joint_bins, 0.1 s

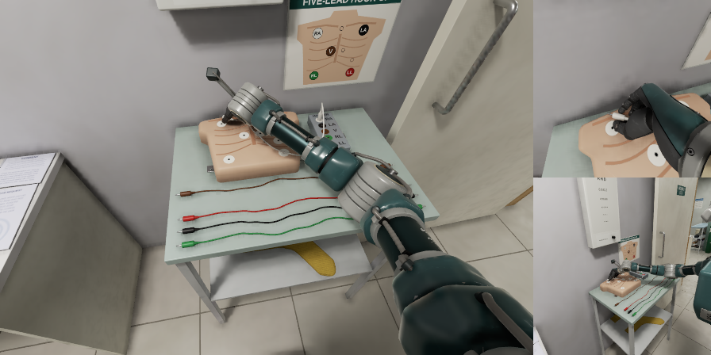R joints 61 17 -56 69 23 -59 93, 770 -7 64, 35 51 -79, 83 -56 1, 7, tips 16 31 124, 15 62 126, 7 44 74, -10 41 66, -21 39 60. Torso joints 613. Base. Head -10 50. Camera 130 -16 529, 63 -11 -77, -17 -99 0

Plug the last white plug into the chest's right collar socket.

128 128 128 128 128 128 128 0 128 128 128 128 127 128 128 128 128 128 128 128 128 128 128 128 128 128 128 128 128
